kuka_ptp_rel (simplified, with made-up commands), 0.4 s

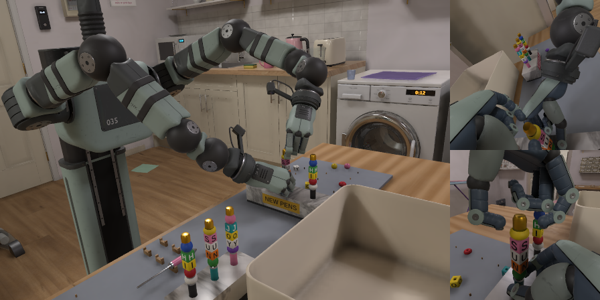R joints 117 -12 13 79 -24 13 32, 604 108 66, -6 74 -67, 100 8 0, 0, tips 13 29 104, 15 46 106, 5 37 53, -8 37 47. L joints 121 13 17 60 -29 -52 -33, 606 104 139, -23 -13 -97, -53 85 1, 18, tips 14 -18 91, 15 -60 92, 5 -36 61, -8 -33 54. Torso joints 642. Base. Camera 1003 -509 410, -65 69 -32, 74 67 -8

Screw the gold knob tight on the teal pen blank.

R: PTP_REL {A1 0.09, A2 0.02, A3 0.00, A4 0.16, A5 -0.03, A6 0.09, A7 -0.04}
L: PTP_REL {A1 4.84, A2 -0.39, A3 -2.39, A4 7.92, A5 3.71, A6 8.42, A7 3.72}
L: GRIP(16.4)
L: SET_thumb({thumb_x 0.1, thumb_y -1.3, thumb_z 0.2})
L: SET_index({index_x -0.9, index_y 1.1, index_z -0.1})
L: SET_ring({ring_x 0.0, ring_y -0.1, ring_z 1.2})
